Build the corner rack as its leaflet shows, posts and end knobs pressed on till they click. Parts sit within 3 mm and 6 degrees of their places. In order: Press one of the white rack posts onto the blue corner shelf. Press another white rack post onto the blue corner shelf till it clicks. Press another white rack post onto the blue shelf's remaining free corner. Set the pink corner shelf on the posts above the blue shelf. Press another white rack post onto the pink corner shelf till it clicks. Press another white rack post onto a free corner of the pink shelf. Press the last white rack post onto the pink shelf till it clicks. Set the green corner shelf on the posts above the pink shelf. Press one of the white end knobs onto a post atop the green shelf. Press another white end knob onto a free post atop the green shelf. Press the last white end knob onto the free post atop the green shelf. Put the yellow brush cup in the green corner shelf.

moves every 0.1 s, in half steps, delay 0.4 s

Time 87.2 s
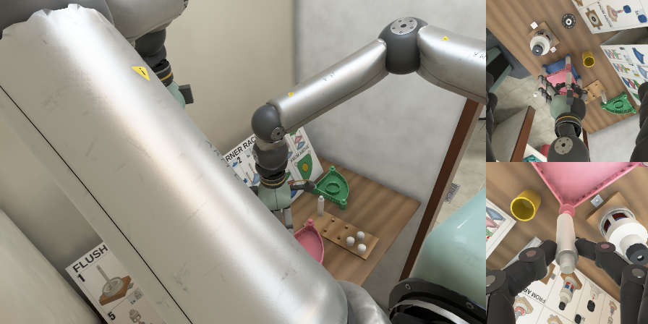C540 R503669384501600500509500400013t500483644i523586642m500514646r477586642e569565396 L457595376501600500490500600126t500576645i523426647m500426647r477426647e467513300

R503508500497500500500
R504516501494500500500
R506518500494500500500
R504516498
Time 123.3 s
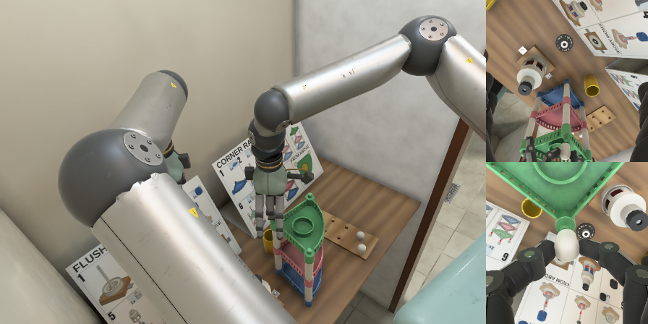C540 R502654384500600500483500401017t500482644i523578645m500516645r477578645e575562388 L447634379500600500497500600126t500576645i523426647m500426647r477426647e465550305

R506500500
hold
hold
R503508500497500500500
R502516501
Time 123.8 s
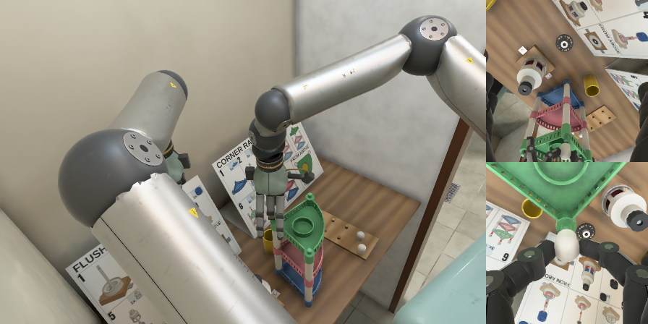C540 R503654384500600500483500401017t500482644i523578645m500516645r477578645e575562389 L447634379500600500497500600126t500576645i523426647m500426647r477426647e465550305

R502518501499500502500
R501516498
R501516498
R503516497
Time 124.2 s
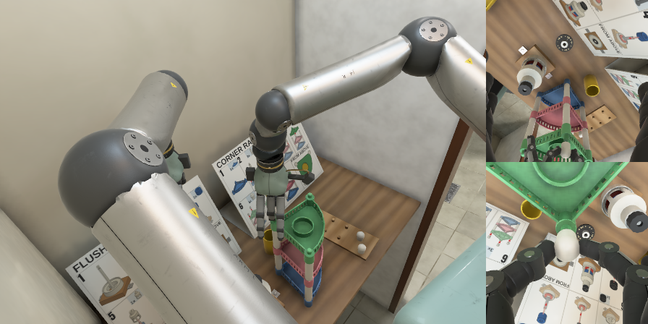C540 R503656385500600499483499401017t500482644i523578645m500516645r477578645e575563389 L447634379500600500497500600126t500576645i523426647m500426647r477426647e465550305

R503518500
R503518500
R504524498
R503528500t500526487m500461477
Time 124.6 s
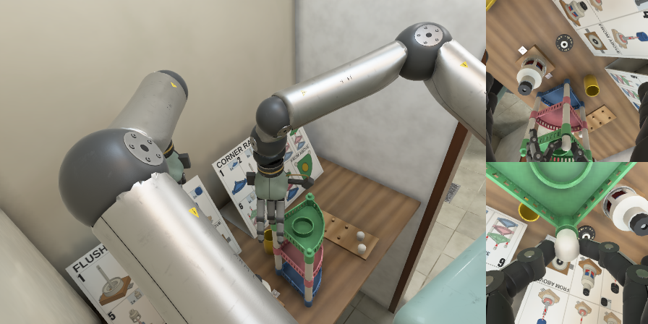C540 R502660385499600499483499401017t500482644i523578645m500516645r477578645e574565390 L447634379500600500497500600126t500576645i523426647m500426647r477426647e465550305

R503530500m500460476
Rt500527486m500459474
R504518498t500528485m500457473
R504506498t500529485m500456472
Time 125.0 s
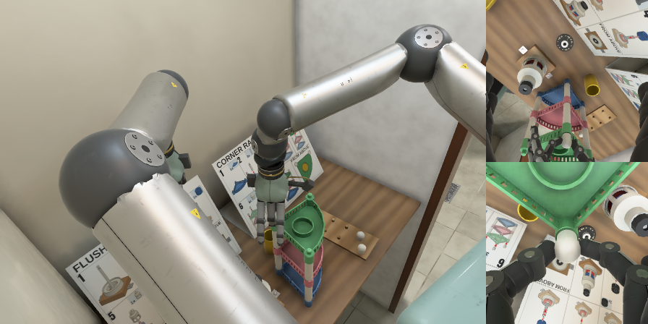C540 R502661385498600499483499402017t500483643i523578645m500517645r477578645e574566391 L447634379500600500497500600126t500576645i523426647m500426647r477426647e465550305

R504496498498500499500
R504488498
R503486497
hold
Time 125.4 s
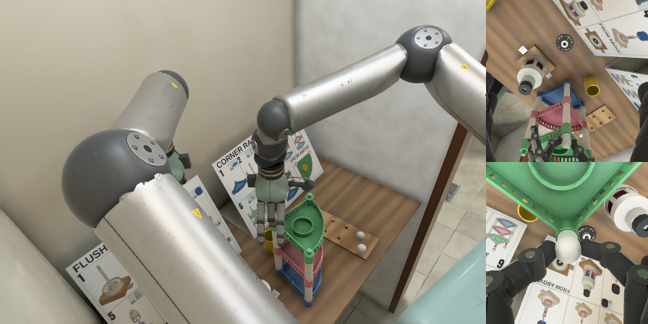C540 R502661385499600499483499401017t500483643i523578645m500517645r477578645e574566391 L447635379500600500497500600126t500576645i523426647m500426647r477426647e466550305

hold
hold
R503504500
R503510500t500523489m500465481
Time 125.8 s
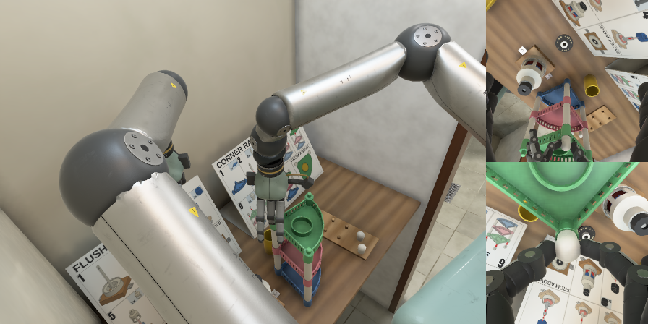C540 R502659385499600498483498402017t500483643i523578645m500517645r477578645e575565391 L447634379500600500497500600126t500576645i523426647m500426647r477426647e465550305

Rt500508497m500487495
Rt500499500m500500501
Rm500501500
hold
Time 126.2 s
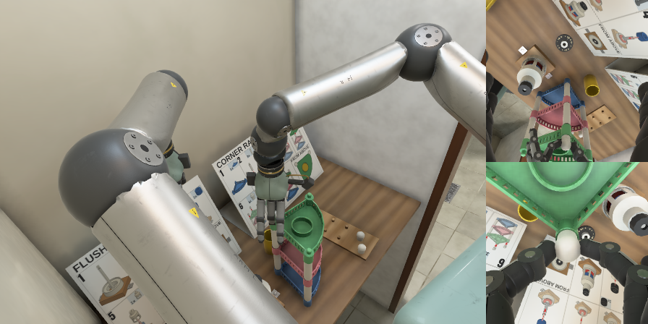C540 R502660385499600498483498402017t500483643i523578645m500517645r477578645e575566391 L447634379500600500497500600126t500576645i523426647m500426647r477426647e465550305

Rt500500499m500500499
Rt500498500m500502500
Rt500497500m500502500
Rm500502500
Rt500498500i500506497r500506497
R501496498t500497501i500513493m500502501r500513493
R503484500t500495501i500514492m500505501r500514492
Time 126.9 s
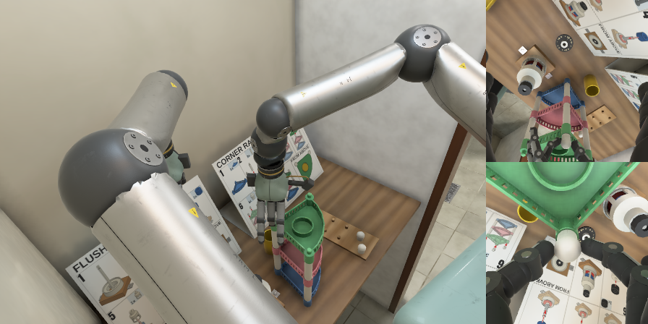C540 R503660385499600498483498402025t500478644i523578645m500521646r477578645e575566391 L447634379500600500497500600126t500576645i523426647m500426647r477426647e465550305

R506470500t500495501i500513492r500513492e506480492
R523462501500498500500t500496501i500511493r500511493
R543458505500494500500i500509494m500502500r500509494
R568474510500486500500t500498500i500507494r500507495
R588498514500480500500
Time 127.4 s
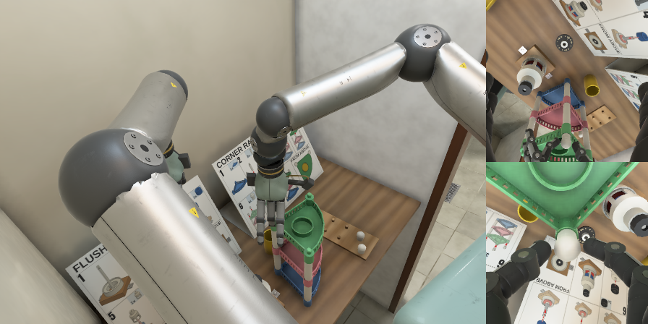C540 R503658385499600498483498402031t500475644i523590638m500524646r477590638e575564390 L447634379500600500497500600126t500576645i523426647m500426647r477426647e465550305

R598514517500476500500t500499500r500502498
R598524517501472498500i500504496r500502498e577502526
R594532516501472498500i500504496e574506521
R592536515500474500500r500503497e575512519
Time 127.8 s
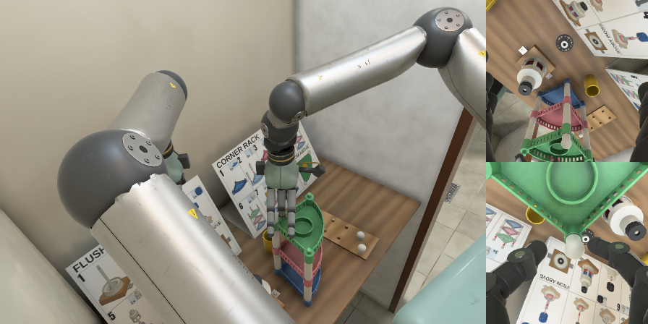C540 R513652386499600499490499400037t500472645i523600631m500527646r477601631e589559394 L447634379501600500497500600126t500576645i523426647m500426647r477426647e465550305

R591538513500472500500
R589542512501472498500
R586550512501472498500i500504496
R583556513500472500500
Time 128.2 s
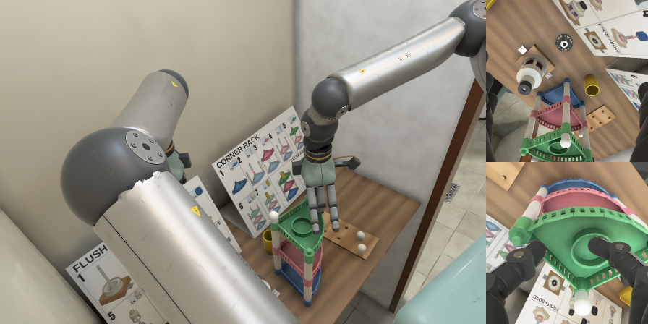C540 R535658391500600499511499401038t500472645i523599633m500527646r477600631e607561399 L447634379500600500497500600126t500576645i523426647m500426647r477426647e466550305

R573562512500472500500
R566572508501472498500i500504496
R552584507501472498500e530564517
R537590505502472501500e521580518
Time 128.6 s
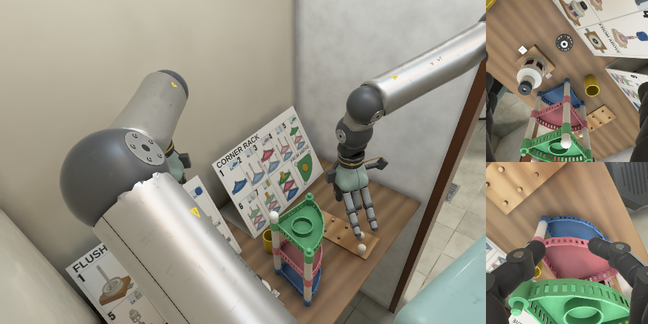C540 R554669394500600499532499405038t500472645i523598633m500527646r477600631e623567402 L447634379500600500497500600126t500576645i523426647m500426647r477426647e465550305

R522594502502474501500e509584518
R510596501503476500500i500504496e499588517
R501590498503480500500
R500582497500486500500
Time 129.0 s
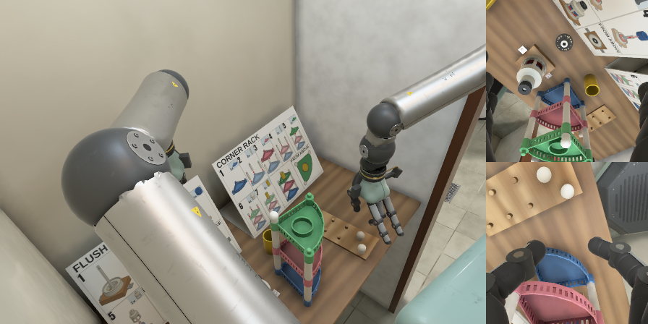C540 R567686396500600499552499414038t500471645i523598633m500527646r477600631e631580406 L447634379500600500497500600126t500576645i523426647m500426647r477426647e466550305

R500556497
R501534496502498501500i500504496e496530502
R500514497e499522502
hold
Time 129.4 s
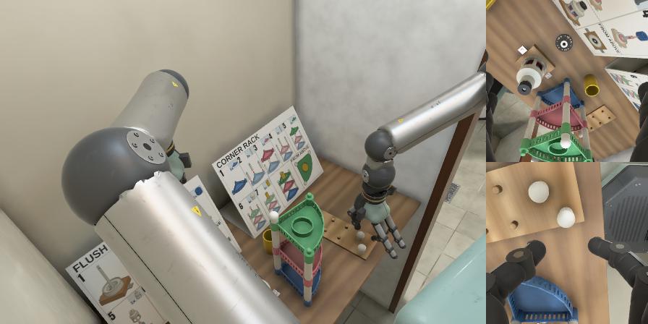C540 R569707397501600500566500425038t500471645i523598633m500527646r477600631e629596409 L447634380500600500497500600126t500576645i523426647m500426647r477426647e465550305

hold
Ri500504496
hold
hold
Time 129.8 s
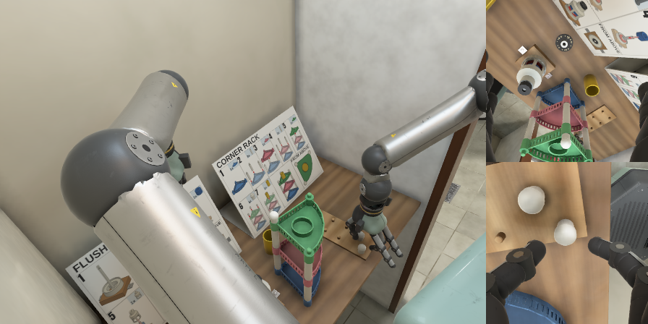C540 R569714397500600500567500426038t500471645i523598634m500527646r477600631e629600409 L447634379500600500497500600126t500576645i523426647m500426647r477426647e466550305

R500498497
hold
R500498497i500504497
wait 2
R498508499i500504496
R498516499
R500524497i500504497
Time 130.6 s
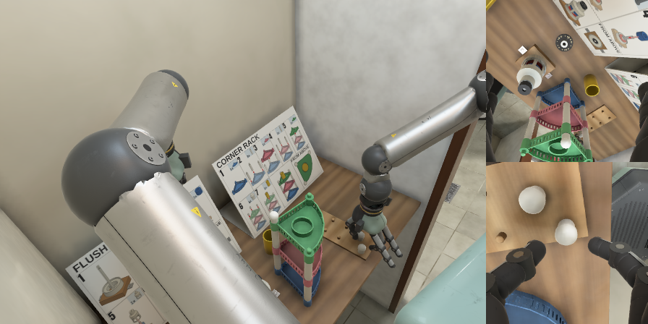C540 R569714397500600500567500426038t500471645i523598633m500527646r477600631e629600409 L447634379500600500497500600126t500576645i523426647m500426647r477426647e466550305

R500526497t500502500i500503497m500499500r500502498
R500520497t500503499m500496499
R501514498t500510498i500498501m500485496r500499500
Rt500501500i500501499m500499500r500503497
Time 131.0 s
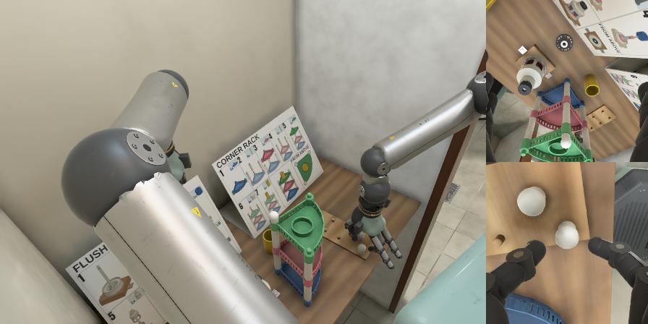C540 R568717397500600500567500426038t500471645i523599632m500527646r477600631e628602409 L447634379500600500497500600126t500576645i523426647m500426647r477426647e466550305

R500500497t500507499i500499501m500491498r500502498
Rt500499501i500502498m500503502r500505495
Rt500503501m500498502
Rt500503499i500501499m500496499r500504496
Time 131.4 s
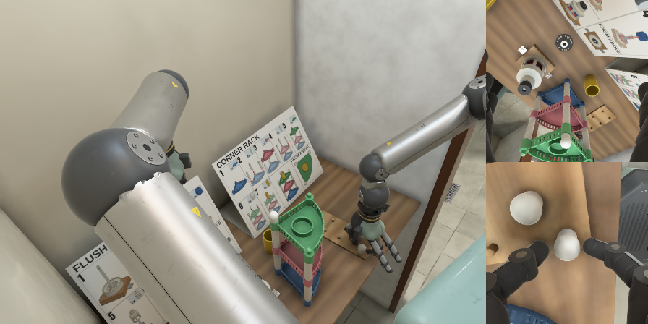C540 R568721397500600500567500426024t500477644i523600631m500518644r477597634e627605409 L447634380500600500497500600126t500576645i523426647m500426647r477426647e466550305

Rt500517494i500498502m500475489r500502498
Rt500529486i500496504m500460475r500499501
Rt500532484i500494505m500457472r500496503
R501496498i500494505r500495504
R501482498i500494505r500495504
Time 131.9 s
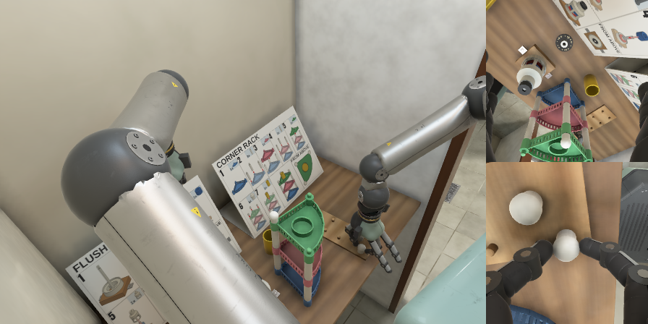C540 R568721397500600500567500426019t500479644i523602629m500516645r477598634e627605409 L447634379500600500497500600126t500576645i523426647m500426647r477426647e466550305

R500464497i500493505r500495504
R500436497t500529484i500493505
R500410497i500493504m500458473e518448497
R498398496t500529485i500493504e512440495
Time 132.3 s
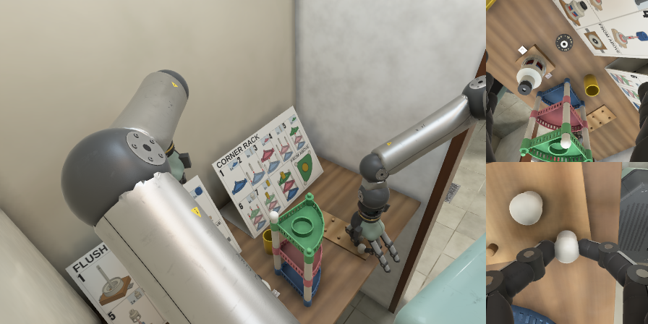C540 R568719397500600500567500426017t500482644i523595635m500516645r477593637e627604409 L447634380500600500497500600126t500576645i523426647m500426647r477426647e466550305

R495396493i500493504
R486396486t500528485i500493504
R474402478498502499500
R462410468e461434493
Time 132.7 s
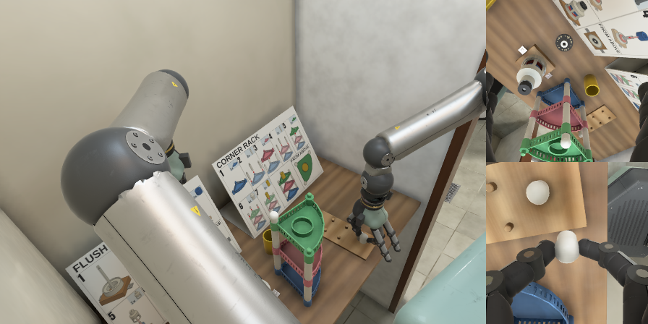C540 R568702397500600500567501426017t500482643i523587641m500516645r477588641e631594408 L447634380500600500497500600126t500576645i523426647m500426647r477426647e465550305

R453416460e444424489
R443422452e437434488
R437430447e430438483
R434436445e424434475
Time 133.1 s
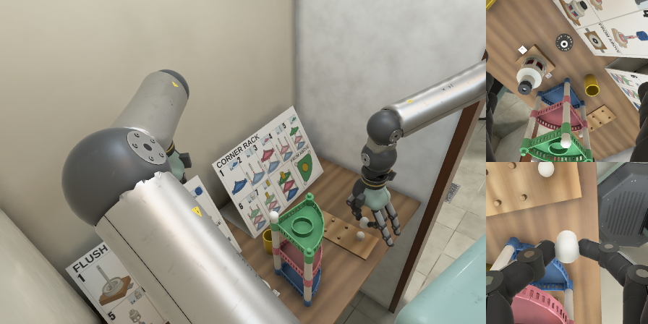C540 R563680392500600500566500425017t500482643i523581644m500516645r477587641e629581406 L447634380500600500497500600126t500576645i523426647m500426647r477426647e466550305

R434442445500502500500e425446474
R431448442
R430452441
R428454440
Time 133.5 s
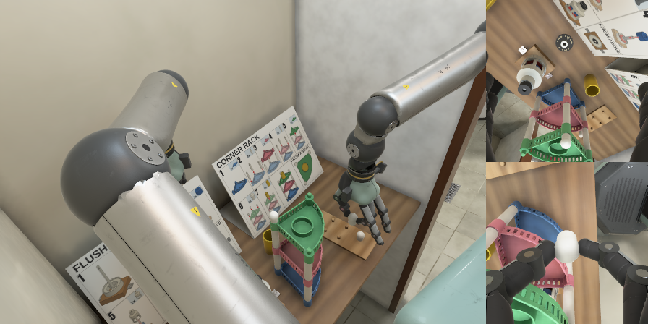C540 R549665382500600500566500425017t500482643i523580644m500516645r477587641e615566402 L447634379500600500497500600126t500576645i523426647m500426647r477426647e466550305

R426460438
R433478443e425484468
R443494452
R466510472
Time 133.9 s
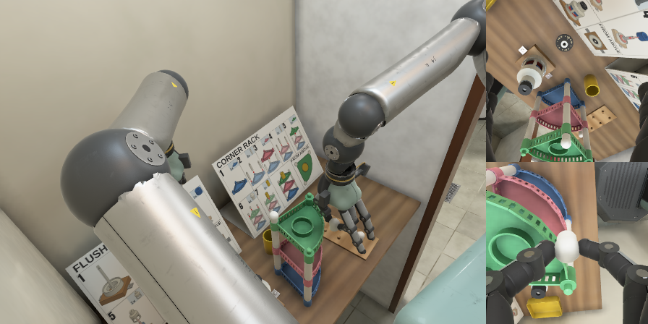C540 R534654369500600500565500424017t500482643i523580644m500516645r477587641e598558396 L447634379500600500497500600126t500576645i523426647m500426647r477426647e466550305

R488518487
R498514496
hold
hold
